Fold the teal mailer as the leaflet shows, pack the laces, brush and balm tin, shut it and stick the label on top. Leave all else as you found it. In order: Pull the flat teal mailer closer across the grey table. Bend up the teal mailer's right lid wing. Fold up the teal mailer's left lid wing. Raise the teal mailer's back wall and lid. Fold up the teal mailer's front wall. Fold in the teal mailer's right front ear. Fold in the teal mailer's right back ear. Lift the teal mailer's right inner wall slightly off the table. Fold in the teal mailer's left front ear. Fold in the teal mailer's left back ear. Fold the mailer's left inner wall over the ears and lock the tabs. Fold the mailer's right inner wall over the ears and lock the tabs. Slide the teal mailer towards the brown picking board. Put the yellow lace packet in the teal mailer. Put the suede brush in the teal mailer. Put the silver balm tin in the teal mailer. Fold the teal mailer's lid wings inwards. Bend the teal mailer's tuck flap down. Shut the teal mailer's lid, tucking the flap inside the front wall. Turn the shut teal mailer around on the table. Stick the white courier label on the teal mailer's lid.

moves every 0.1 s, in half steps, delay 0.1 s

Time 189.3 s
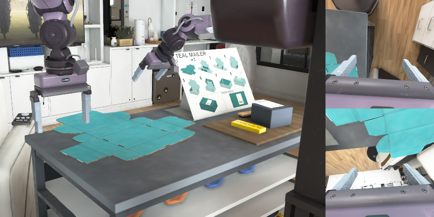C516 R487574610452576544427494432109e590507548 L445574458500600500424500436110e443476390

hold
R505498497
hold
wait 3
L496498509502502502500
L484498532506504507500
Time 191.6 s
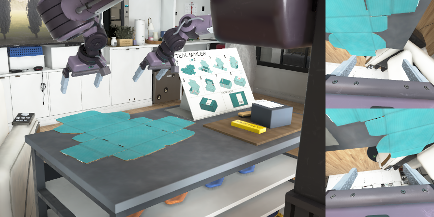C516 R488574610452576544427494432109e590507548 L436572549467583545424505435110e456509439

Le513508514
L502500498
hold
hold
hold
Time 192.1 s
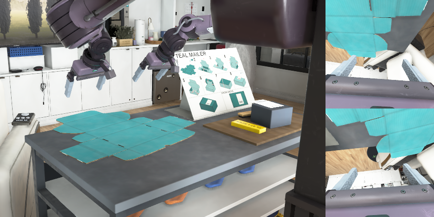C516 R488574610452576544427494432109e590507548 L438574551467583545426507433110e459511441

hold
R502496498
L501494496
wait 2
L501498496
hold
L501500496
R501506496e489508498 L502508498e504508507
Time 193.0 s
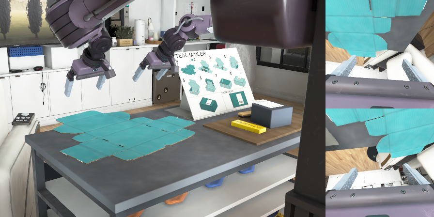C516 R488574610452576544427494432109e590507548 L438574550467583545426506433110e459511441

R501520496e489522498 L502520498e504520509
R502536498e489536498 L502534498e504534507
R502546498e487544497 L502546498e504542507
R502550498e487546497 L502552498e506544507
R502542498e489542496 L502544498e504542507
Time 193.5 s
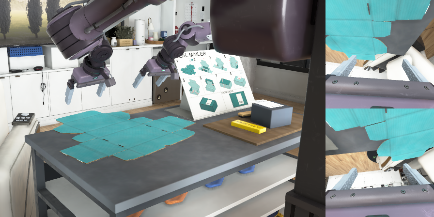C516 R488582610452576544427494432109e590514548 L438582550467583545426507433110e459518441

R502538498e489540498 L501538496e504540507
R502536498e489540498 L501536496e504538507
R502536498e489540498 L499536496e504538507
R502536498e489540498 L500536498e504538507
R502534498e490538500 L502534498e504538507
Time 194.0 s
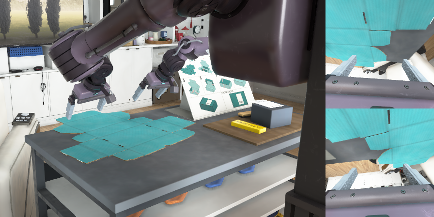C516 R488593610452576544427493432109e590526547 L438593550467583544426506433110e459530441

R502526498e492536502 L502526498e502536508
R502512498e494524501 L502512498e502522508
hold
hold
hold
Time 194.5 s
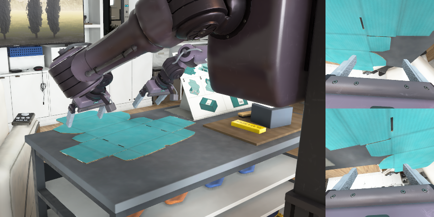C516 R488600610452576545426493433109e590533548 L438600550467583545426506433110e459537441

hold
R498534502500500502460 L499536504502500500460
R495564507501500504460 L498566509502498500460
R499550504500500502460 L499550504502500500460
hold
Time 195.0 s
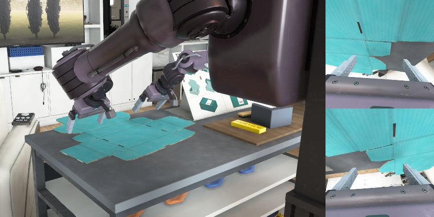C516 R488605611452576544427493432109e587536546 L438605551467583545427507432110e461539442

R503496495500500500460 L501498496500500500460
R503496495500500500470
hold
hold
hold
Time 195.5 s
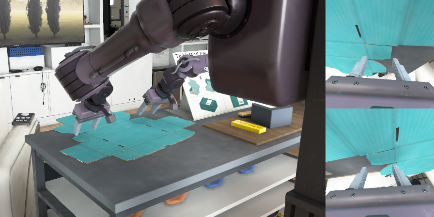C516 R487609612451575544427492432060e587536545 L438609552467583545427507432060e461540442

hold
hold
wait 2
R499498496
hold
hold
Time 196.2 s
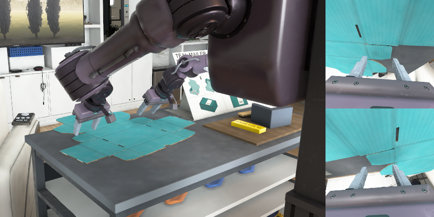C516 R487609612451575544427492432060e587536545 L437609552467583545427507432060e461540442

hold
R502514498 L502516498
R502530498 L502532498
R501534496 L501534496
R503522495 L501522496
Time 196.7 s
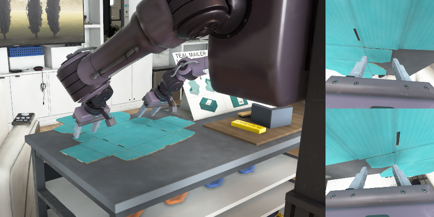C516 R487613611451575544427492432060e585537544 L438613552467583545427507432060e463541443

R510510490500500498500 L508510490
R515504483497500496500 L513502483498500498500
R510504469495500497500 L506504472495500495500
R503504456495500495500 L500504461
R511504445490500492500e507500503 L502504451497500496500e483500469
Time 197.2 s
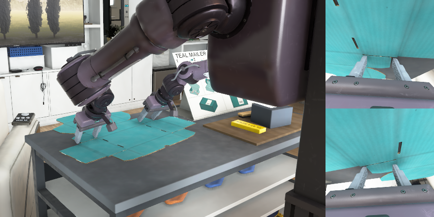C516 R488615609452576544427493432060e586539544 L439616550468584544426507433060e462542441

R525504434488500490500e519500504 L509504445497502496500
R536504429485502489500e527504503 L517504443
R540504426485502489500e529506502 L523504442498500498500
R543504424e539510500 L524504440498502498500
R543504422495502497500e548512496 L524504440
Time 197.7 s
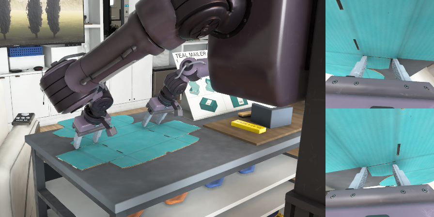C516 R494615593459583537426493434060e595539545 L442616536469584544425508434060e457543428

R543504422e548510494 L524504440
R541504424498502498500e543508493 L523504442498502498500
R539504431498504498500e537508492 L522504446
R534504438e531506493 L520504451
R529504445 L518504457499500496500
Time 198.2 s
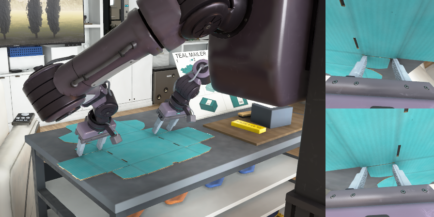C516 R505615573461584537424493435060e609541544 L447616522470584545424507436060e454543414

R523500454 L513500467499502496500
R514480477498502500500 L505480483
R502460498 L498458498
R497466505 L495464505
L500486502
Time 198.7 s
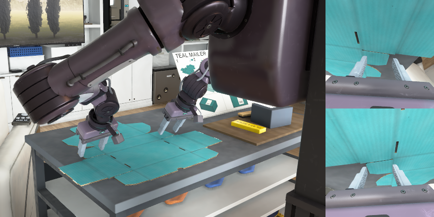C516 R509611565461585537423493436060e614541543 L450612515471585545423508436060e453541408

hold
hold
hold
hold
R500498500 L500500500
hold
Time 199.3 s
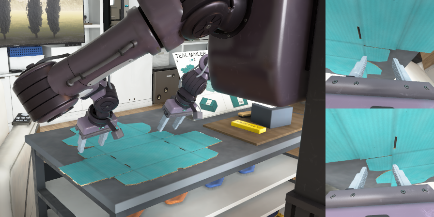C516 R509610565461585537423493436060e614541543 L449610516472585545423508436060e453541409

L502500500
hold
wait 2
R502494500 L502494498
R502482500e495480503 L502482498e499482506
R502464498e495464503 L500464500e499466506
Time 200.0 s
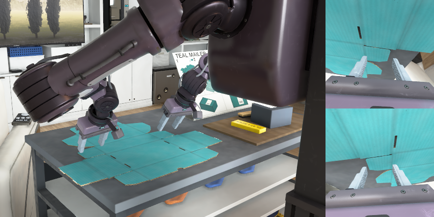C516 R509609565462585537423493436060e613541543 L450610516472585545423508436060e453541409

R502452498e496458501 L500452500e501460506
R502450498e496460501 L502450498e501460506
R502456498e494462501 L504454497e501460506
R500462500e496464499 L502462498e501462506
R500472500e496464499 L500474498e503464505
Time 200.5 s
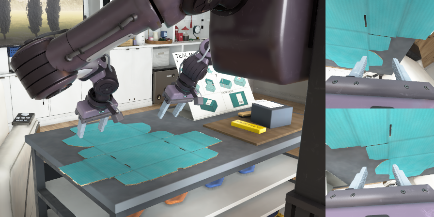C516 R509597565461585537423493436060e613530544 L450597516472585545423508436060e452530409

hold
hold
hold
hold
hold
